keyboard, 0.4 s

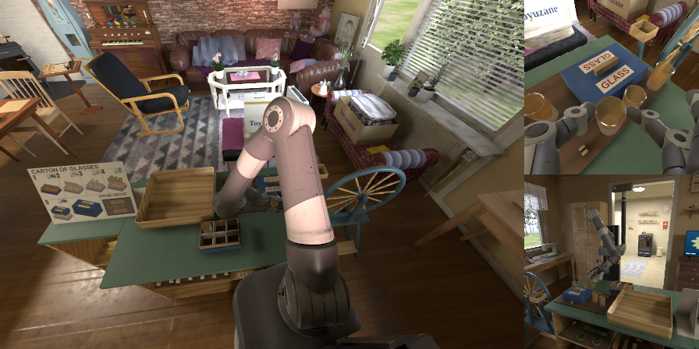R -7 779 546, 46 64 61, 80 -2 -59, 38, tips 0 -33 176, 30 105 171, 0 29 178, -30 109 170. Base. Camera 915, 0 75 66, 100 0 0

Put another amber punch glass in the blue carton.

> a46 r33 s45 q9 x15 index 0 -6 4 ring 0 -5 3
